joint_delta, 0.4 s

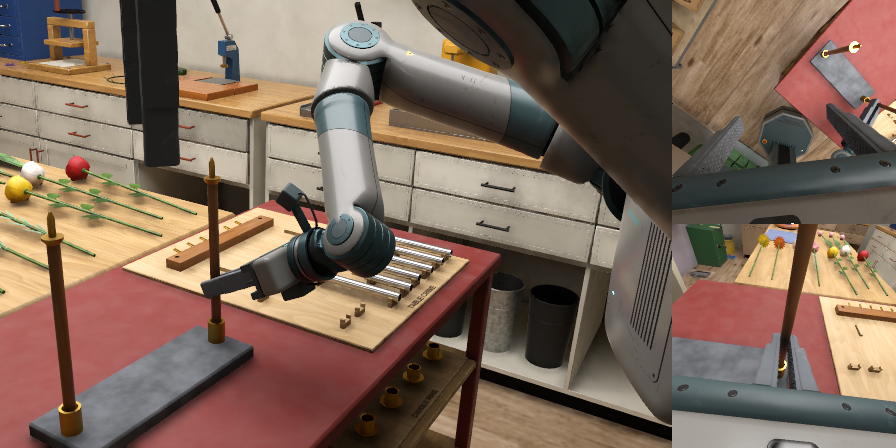R joints 107 16 -123 123 -135 102 -42, 656 -146 108, 79 -39 -48, -45 -89 -1, 12. L joints 133 27 -106 72 -56 106 -111, 620 207 418, 0 0 -100, 42 -91 0, 128. Torso joints 670. Base. Camera 431 755 550, 6 -94 -35, -100 -8 5

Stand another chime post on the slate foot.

R497500500499502497499528 L500500500499500500500500 B500500500
